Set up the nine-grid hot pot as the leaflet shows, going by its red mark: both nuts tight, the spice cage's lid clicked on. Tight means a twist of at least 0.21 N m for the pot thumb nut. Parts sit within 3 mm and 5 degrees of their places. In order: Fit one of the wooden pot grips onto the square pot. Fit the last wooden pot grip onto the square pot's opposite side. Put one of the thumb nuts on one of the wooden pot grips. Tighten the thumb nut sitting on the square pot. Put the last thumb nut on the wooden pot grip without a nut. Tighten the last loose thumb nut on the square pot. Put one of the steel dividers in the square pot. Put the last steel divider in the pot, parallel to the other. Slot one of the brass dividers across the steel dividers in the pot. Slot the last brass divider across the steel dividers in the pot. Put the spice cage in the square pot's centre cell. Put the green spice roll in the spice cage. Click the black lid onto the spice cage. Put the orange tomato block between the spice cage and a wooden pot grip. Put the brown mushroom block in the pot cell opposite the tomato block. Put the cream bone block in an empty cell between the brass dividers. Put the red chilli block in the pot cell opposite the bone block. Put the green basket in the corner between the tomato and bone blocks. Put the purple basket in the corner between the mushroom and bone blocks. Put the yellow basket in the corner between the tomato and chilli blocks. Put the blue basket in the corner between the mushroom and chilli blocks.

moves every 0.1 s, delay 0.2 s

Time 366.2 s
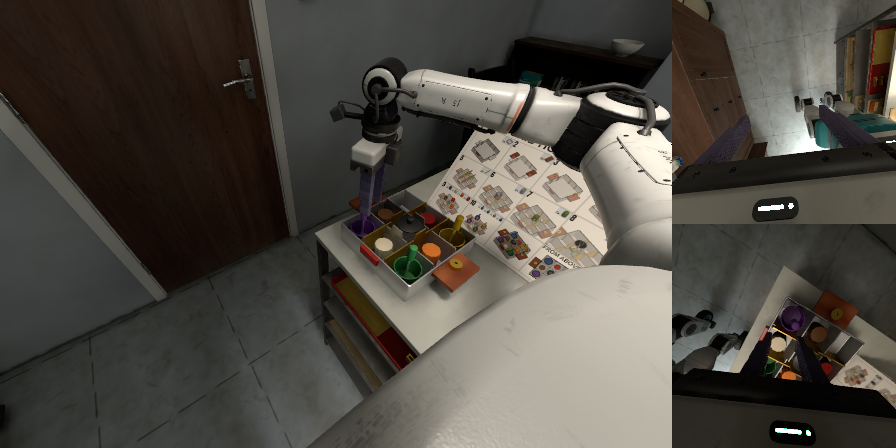C545 R517603373500600500554500584044e581539334 L398520235500600500582500557128e401484167 E466545

B453500498
B458500498
B464500498
B471500499
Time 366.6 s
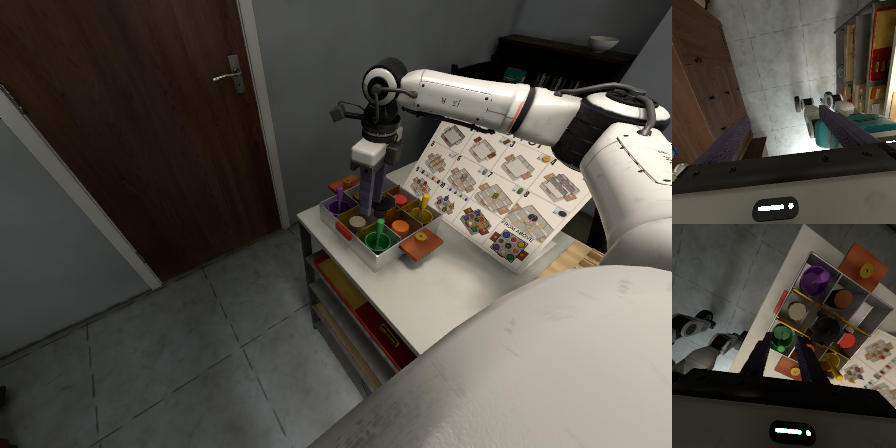C545 R517603373500600500554500584044e583539332 L398520235500600500582500557128e402484165 E466545

B478500499
B485500499
B492500499
hold
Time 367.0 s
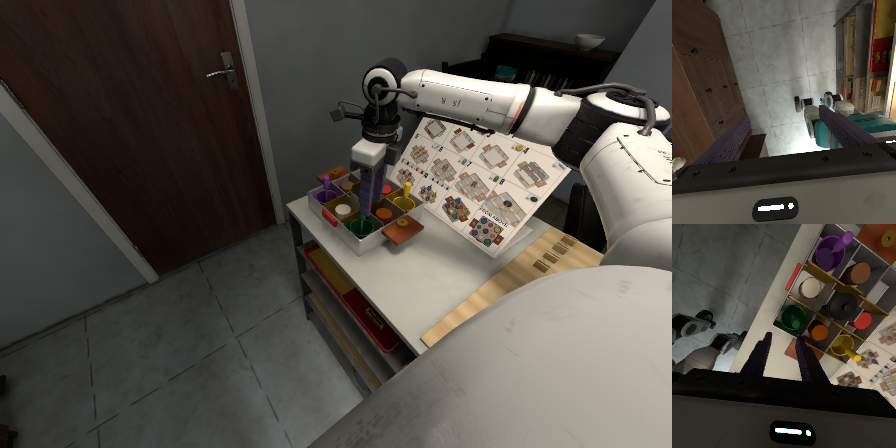C545 R517603373500600500554500584044e582539334 L398520235500600500582500557128e401484166 E466545

hold
R507500497500501500500
R517500493500502500500
R529500488500503500500
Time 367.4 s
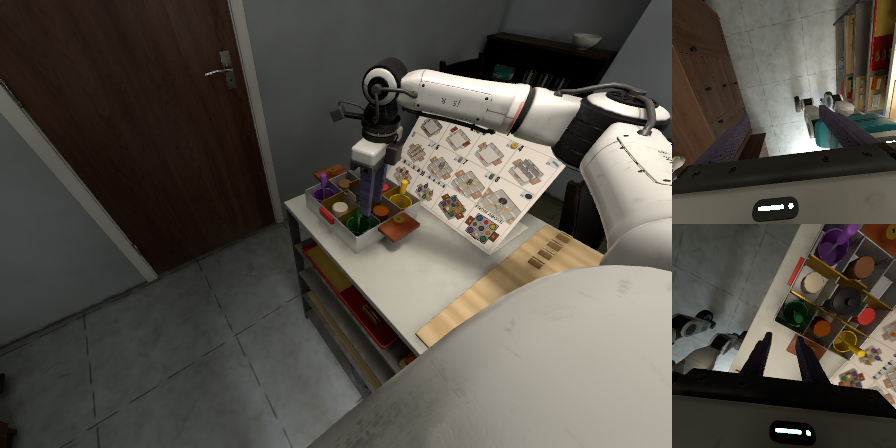C545 R517603372500600500554500584044e583539333 L398520235500600500582500557128e401484166 E466545

R539500483500504500500
R546499480500505500500
R548499480499506500500
R548499480499506500500
